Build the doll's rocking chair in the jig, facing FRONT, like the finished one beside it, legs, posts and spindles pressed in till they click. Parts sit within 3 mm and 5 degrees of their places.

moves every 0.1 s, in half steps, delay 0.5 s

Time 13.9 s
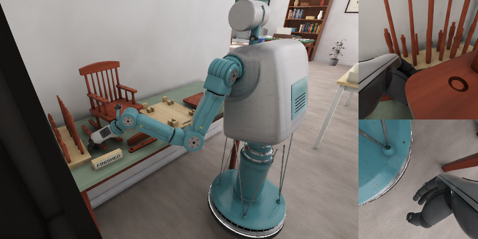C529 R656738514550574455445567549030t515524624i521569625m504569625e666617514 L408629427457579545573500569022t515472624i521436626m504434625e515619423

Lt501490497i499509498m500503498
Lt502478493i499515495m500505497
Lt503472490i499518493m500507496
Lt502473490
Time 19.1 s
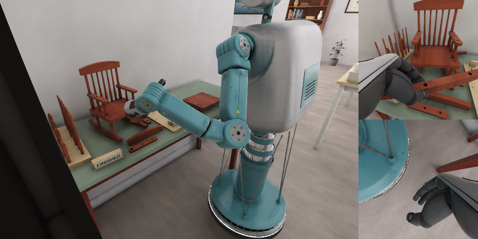C529 R656718514550574455444567549030t515524624i521569625m504569625e668597529 L461591423511579560598500481012t515469624i522442625m505440625e543587382

B526481500
B534475501
B534475501
B527480501
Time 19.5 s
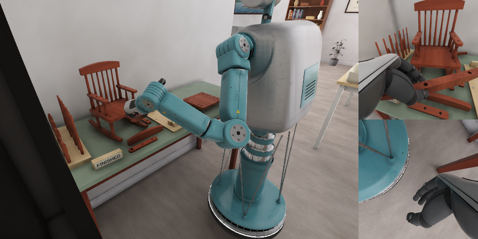C529 R656718514550574455444567549030t515524624i521569625m504569625e668597529 L461591423511579560598500482012t516469624i523442625m505441625e543587382

B514489500
hold
hold
hold
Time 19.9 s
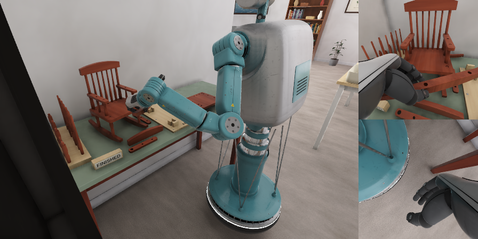C529 R655718529550574455444567549030t515524624i521569625m504569625e667597541 L459591438511579560598500482012t516469624i523442625m505441625e542587394

Li497518492
hold
hold
L500498504500512500500
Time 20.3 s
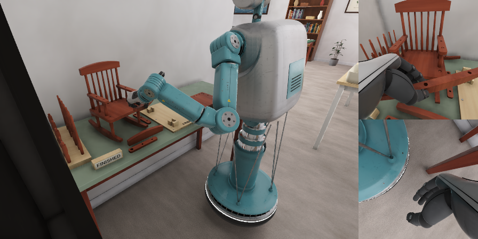C529 R654718536550574455444567549030t515524624i521569625m504569625e666597551 L459591444511579560598500482012t516469624i523442625m505441625e541587403

L504498509500526500500
L504498514500534500500
L505498516500536500500
L508498519500538500500
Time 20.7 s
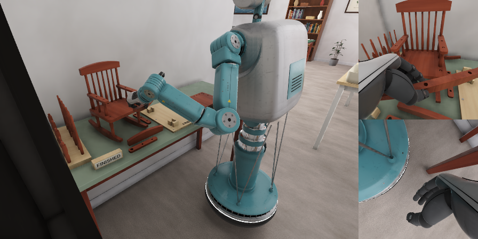C529 R654718535550574455444567549030t515524624i521569625m504569625e666597550 L459591444511579560598500482012t516469624i524442625m505441625e541587402

L509498521500538500500
L511498524500538500500
L514498529502540499500
L521500536502540499500
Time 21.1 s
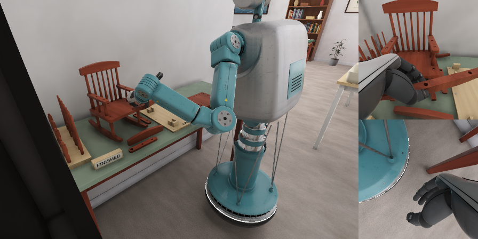C529 R654718535550574455444567549030t515524624i521569625m504569625e666597550 L460591446522579557593500464012t516469624i524442625m505441625e537585401

L528502546500538500500
L536504563500538500500
L542506575500538500500
L542506575500538500500t505474490i496519492
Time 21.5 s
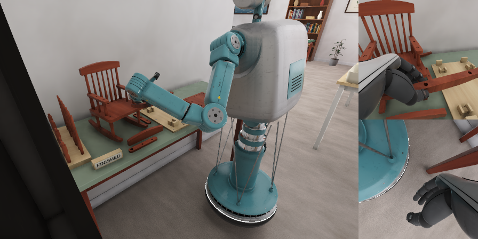C529 R654718535550574455444567549030t515524624i521569625m504569625e666597550 L463591450537579549580500440012t516469624i524442625m505441625e529582400

L538504570503538501500
L535502568503538501500
L533502569500538500500
L530504571500538500500
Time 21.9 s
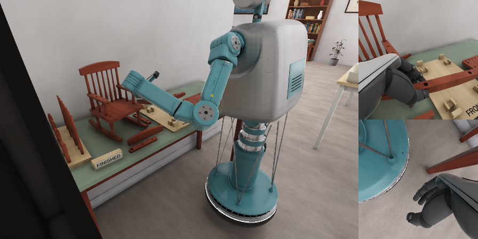C529 R654718535550574455444567549030t515524624i521569625m504569625e666597550 L470591461550579536559500419012t516469624i524442625m505441625e522580401

L528508572502538499500
L526512576502538499500
L522516581502538499500
L519520588500538500500t502474490i500519492m500505498e449512588
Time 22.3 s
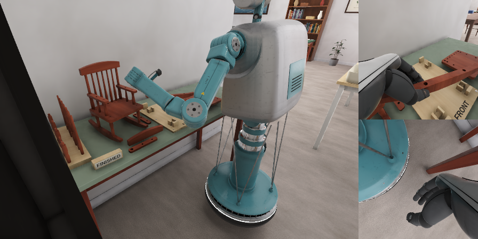C529 R654718535550574455444567549030t515524624i521569625m504569625e666597550 L478592476558579521534500406012t518469624i520441626m504442625e514580405

L518524591501538502500
L516528587503538501500
L512532581502536499500
L510534574500538500500t501475490
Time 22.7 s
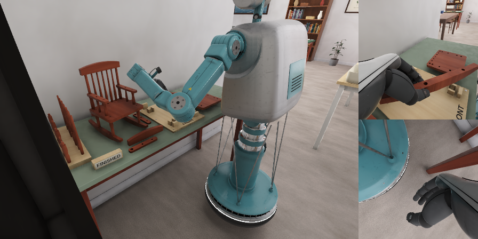C529 R654718535550574455444567549030t515524624i521569625m504569625e666597550 L485594491562579504506500400012t518469624i520441626m504442625e502578413

L510536567501538502500e475488595
L510536563501538502500e478478588
L508538557500536500500e482474590
L506540553500538500500e494474597
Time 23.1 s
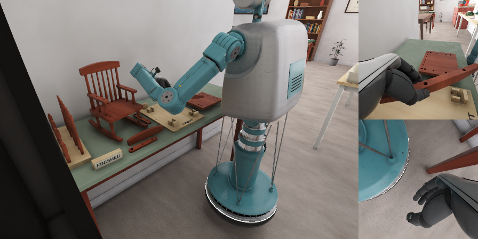C529 R654718535550574455444567549030t515524624i521569625m504569625e666597550 L488600508560579487477501403012t518469624i520441626m504442625e493580433

L505540549501536502500
L507534543501532502500
L505526533501528502500
L502514518501516502500t501475490
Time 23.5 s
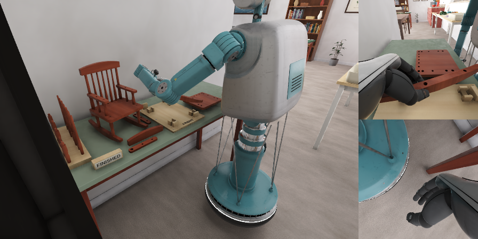C529 R654718535550574455444567549030t515524624i521569625m504569625e666597550 L490608521554578470451501413012t517468624i520441626m504442625e488578454

L502504506
hold
hold
hold
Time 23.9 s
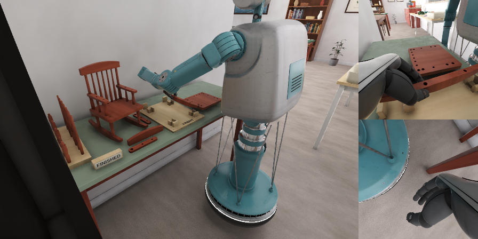C529 R654718535550574455444567549030t515524624i521569625m504569625e666597550 L491616531545578458431501428012t517468624i520441626m504442625e488573475

L498510501498502494500
L495520503497506488500
L495522503497506485500
L498516501498504489500t501476491i499520491m501507497
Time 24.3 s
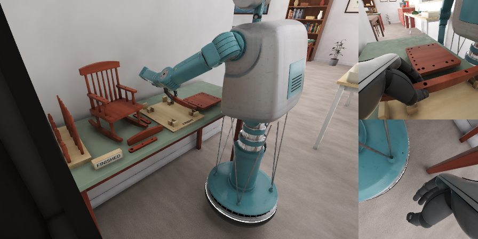C529 R654718535550574455444567549030t515524624i521569625m504569625e666597550 L491617532543579456427501431012t516468624i520441626m504441625e489571481

L501510497e521454562
L501504497e514468541
L500502500e506486517
Le500498504
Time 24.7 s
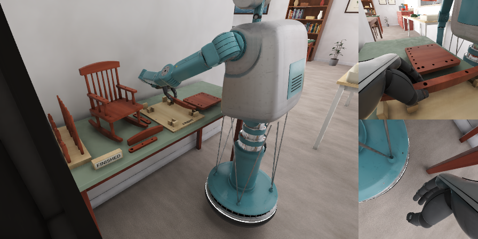C529 R654718535550574455444567549030t515524624i521569625m504569625e666597550 L491619532546576454426504433012t516468624i520441626m504441625e490569486

hold
hold
Lt502483494i504513495m500504498
Lt500496499i501503499m500501500
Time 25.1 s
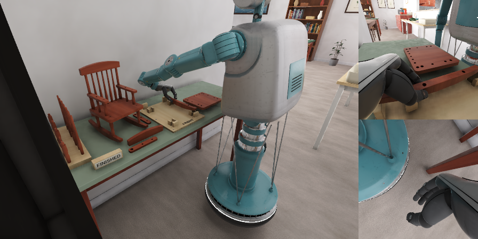C529 R654718535550574455444567549030t515524624i521569625m504569625e666597550 L491621532548574453425506434012t514468624i516441625m505441625e494560499

Lt500501500i499499500m500499500
Lt500501500i498499500m500499500
Lt500501500i499498500m500498500
Lt500502500i499498500m500497500
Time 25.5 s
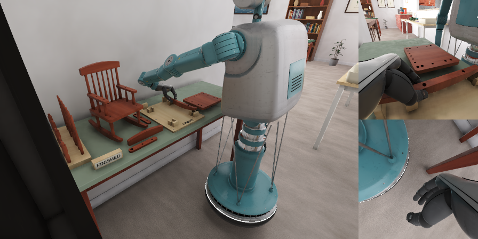C529 R654718535550574455444567549030t515524624i521569625m504569625e666597550 L491621532548574453425506434012t514469624i516441625m505442625e495560499

Lt501506500i500493500m500493500
Lt501508500i501491500m500491500
Lt501505500i503493500
Lt501501500i502496500
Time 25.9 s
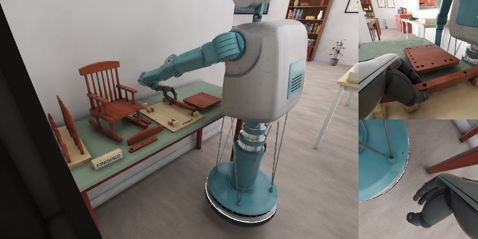C529 R654718535550574455444567549030t515524624i521569625m504569625e666597550 L491621532548574453425506434016t513471624i516440625m504440625e495560499

Li503498500
hold
L498498501i502500500e495510489
L498484501e481534453
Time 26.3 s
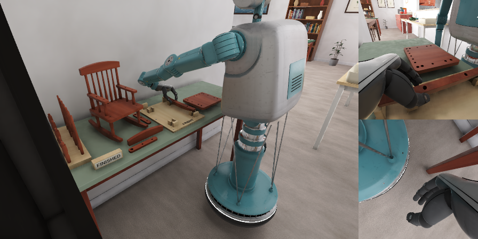C529 R654718535550574455444567549030t515524624i521569625m504569625e666597550 L491621532548574453425506434030t514477624i517432625m504432625e495560499

L499470498e475542435
L502464496
L502460499
L500456500
L501470497
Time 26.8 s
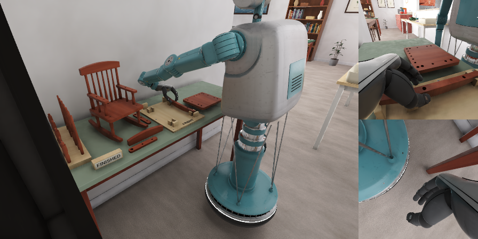C529 R654718535550574455444567549030t515524624i521569625m504569625e666597550 L491621532548574453425506434033t515477624i520430625m504430626e494560498

hold
hold
hold
L502506496507500510500e489508469
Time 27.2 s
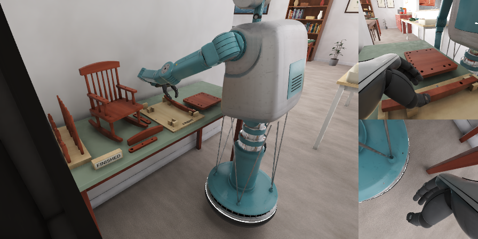C529 R654718535550574455444567549030t515524624i521569625m504569625e666597550 L491614532548574453425506434033t515477624i521430625m504430626e490567488

L508512490513500520500
L514516484515498524500e484526424
L515516486518498524500e488524427
L515518486519498526500
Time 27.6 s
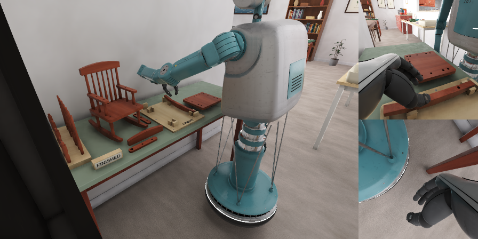C529 R654718535550574455444567549030t515524624i521569625m504569625e666597550 L491610532548574453425506434033t515477624i521430625m504430626e489567485

L515520486517498527500
L513524487515498524500
L511532491513498516500
L506540494508498509500
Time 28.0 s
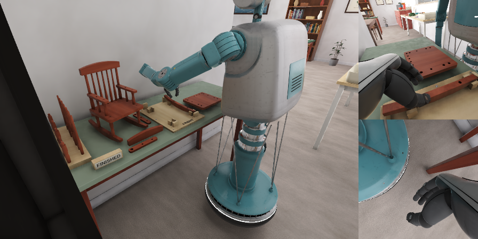C529 R654718535550574455444567549030t515524624i521569625m504569625e666597550 L492613530539582459425502434033t515477624i521430625m504430626e487571475

L501542497502500503500
L500528500
hold
hold
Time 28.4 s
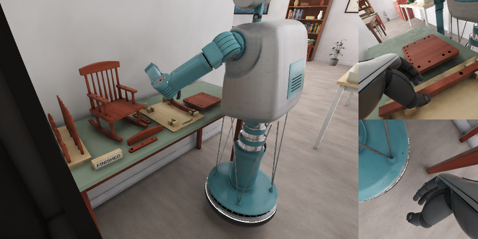C529 R654718535550574455444567549030t515524624i521569625m504569625e666597550 L494617528523593470426496433033t515477624i521430625m504430626e486575462

Lt500497500i500503500m500503500
Lt500495500i500505500m500505500
Lt500495500i500505500m500505500
Lt500496500i500505500m500506500
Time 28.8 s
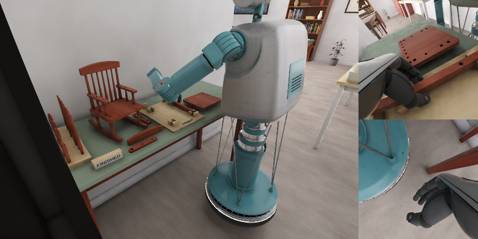C529 R654718535550574455444567549030t515524624i521569625m504569625e666597550 L495625527519594473426496432033t515477624i521430625m504430626e487577460

Lt500496500i500505500m500506500
Lt500496500i500505500m500506500
Lt500496500i500505500m500506500
Lt500501500i500506500m500500499
Lt500495498i500504498m500503498
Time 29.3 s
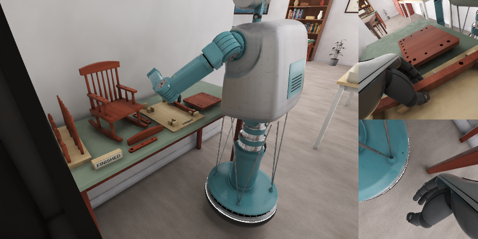C529 R654718535550574455444567549030t515524624i521569625m504569625e666597550 L495625527519594473426496432024t515473624i521434625m504434626e487578460

Lt501488496i500506497m500504497
Lt502483495i500509496m500506498
Lt501485496
hold
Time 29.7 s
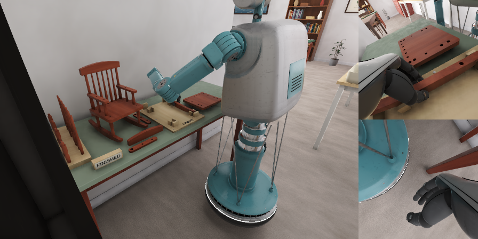C529 R654718535550574455444567549030t515524624i521569625m504569625e666597550 L495625527519594473426496432016t515470625i521439626m504439626e487577460

hold
hold
L502500499
L502500496
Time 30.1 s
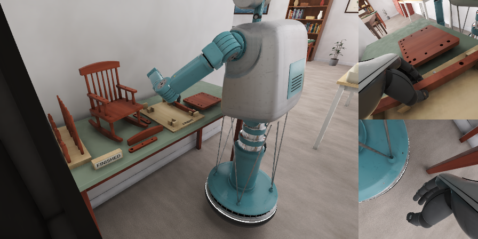C529 R654718535550574455444567549030t515524624i521569625m504569625e666597550 L495625527519594473426496432013t515468624i521440625m504440625e488578460

L504500495
L504500495
L502502496501498494500
L500504496503498491500
L500506496
L501504497501500497500
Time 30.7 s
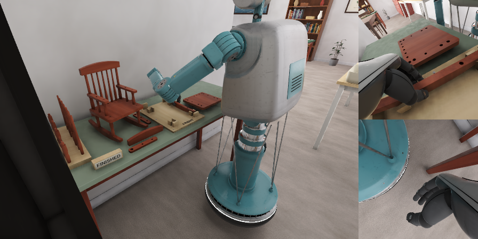C529 R654718535550574455444567549030t515524624i521569625m504569625e666597550 L495625527519594473426496432013t515468624i522440625m504440626e487578459

hold
L500502500
hold
hold
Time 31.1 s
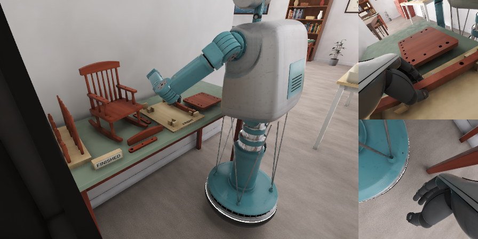C529 R654718535550574455444567549030t515524624i521569625m504569625e666597550 L496625526522594475427499432013t515468624i522440625m504439626e488578458

hold
Lt501493498i499505498m500503498
Lt500499500i500501500m500501500
Lt500501500i500499500m500499500
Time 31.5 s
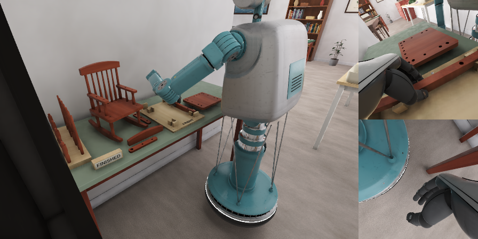C529 R654718535550574455444567549030t515524624i521569625m504569625e666597550 L496626526524594475427500432013t515468624i522440625m504439626e488578458

Lt500502500i500498500m500498500
Lt500502500i500498500m500498500
Lt500503500i500497500m500497500
Lt500507500i500493500m500492500
Lt500506500i500493500
hold
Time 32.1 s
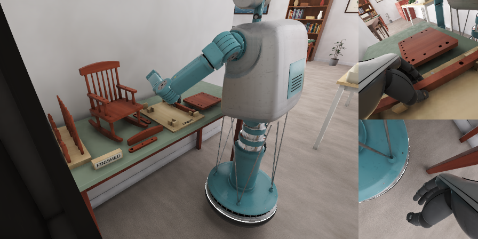C529 R654718535550574455444567549030t515524624i521569625m504569625e666597550 L496626526524594475427500432017t515470624i521438626m504438626e488578458

hold
hold
hold
L500488500
L500464500
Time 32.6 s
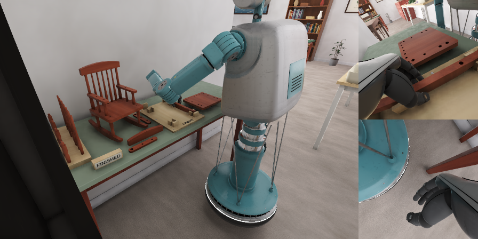C529 R654718535550574455444567549030t515524624i521569625m504569625e666597550 L496626526524594475427500432029t515475624i521432626m504431626e488578458

L500448500
L500448500
L500462500
hold
L500496500
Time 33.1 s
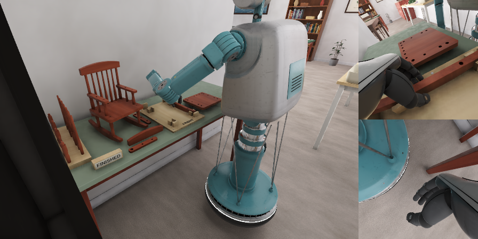C529 R654718535550574455444567549030t515524624i521569625m504569625e666597550 L496625526524594475427500432032t515477624i522430626m504429626e488578458

hold
hold
L481494496503492501500t501500500i500501500m500501499
L461486492507484503500
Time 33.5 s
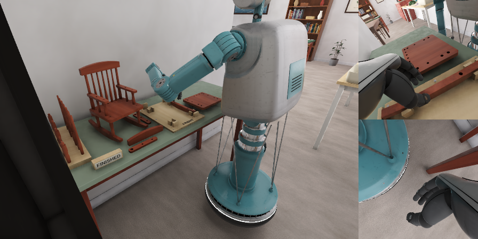C529 R654718535550574455444567549030t515524624i521569625m504569625e666597550 L496615526523594475427500432032t515477624i521430626m504429626e486576457

L446482487510476505500m500501500
L438478485513472506500
L433476484512470507500
L431478485510470508500
L432478487511470510500
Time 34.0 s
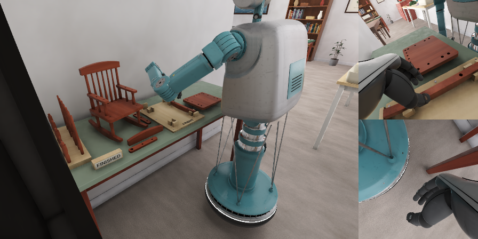C529 R654718535550574455444567549030t515524624i521569625m504569625e666597550 L494614526524594476428500430032t515477624i521430626m504429626e485575457

L435478487511470510500
L442480488510474508500
L453484490507480507500
L472492494503488505500
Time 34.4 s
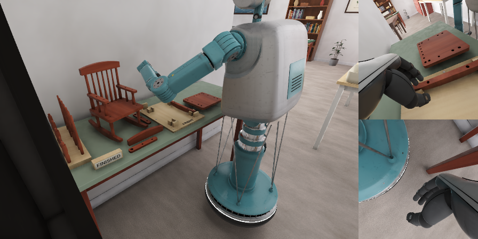C529 R654718535550574455444567549030t515524624i521569625m504569625e666597550 L482610524524596488443504418031t515477624i521431626m504430626e484573448

L492496498
hold
hold
hold
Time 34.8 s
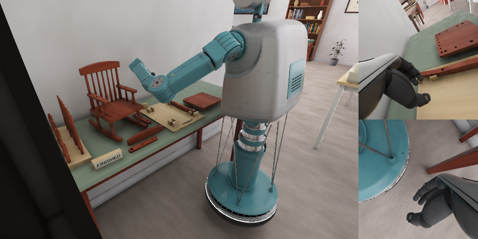C529 R654718535550574455444567549030t515524624i521569625m504569625e666597550 L468605522519598500461508408031t515477624i521431626m504430626e483570441

B499496500
B498484500
B497468500
L505498504500500500500 B496458499
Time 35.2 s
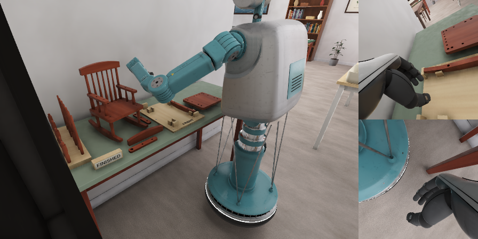C529 R654718535550574455444567549030t515524624i521569625m504569625e666597550 L464604521517599503466508406031t515477624i521431626m504430626e482569439

B496457499
B497466500
B498481500
hold
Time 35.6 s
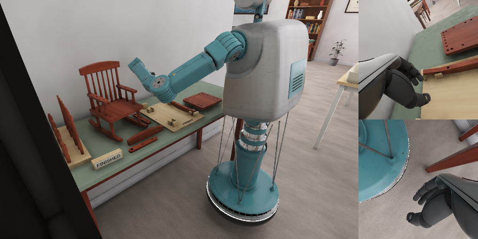C529 R657717538550574456444567549030t515524624i521569625m504569625e668597552 L468604523517599503466509406031t515477624i521431626m504430626e485569441

hold
hold
hold
hold
